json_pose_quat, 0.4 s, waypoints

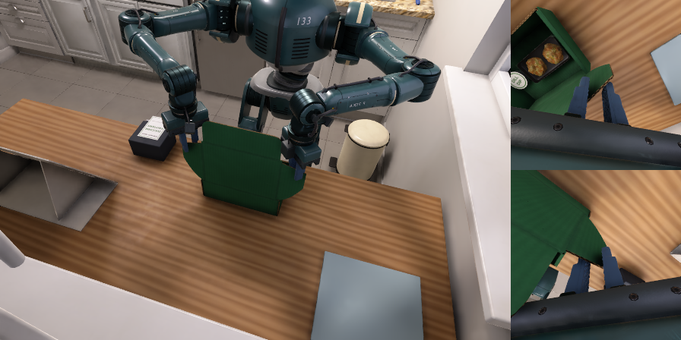R 512 -153 1002, 0 -1 -100, 75 -66 1, 19. L 514 152 1004, 1 1 -100, 74 67 1, 20. Base. Camera 1066 196 1621, -64 -18 -75, -30 95 3
{"right": {"position": [0.512, -0.153, 1.002], "rotation": [0.005, 0.911, 0.412, -0.001], "gripper": 0.019}, "left": {"position": [0.514, 0.152, 1.004], "rotation": [0.001, 0.407, 0.913, 0.008], "gripper": 0.020}, "base": [0.000, 0.000, 0.000]}

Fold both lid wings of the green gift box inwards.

{"right": {"position": [0.497, -0.137, 1.002], "rotation": [0.004, 0.982, 0.189, -0.002], "gripper": 0.015}, "left": {"position": [0.499, 0.135, 1.003], "rotation": [0.003, 0.186, 0.983, 0.005], "gripper": 0.017}}
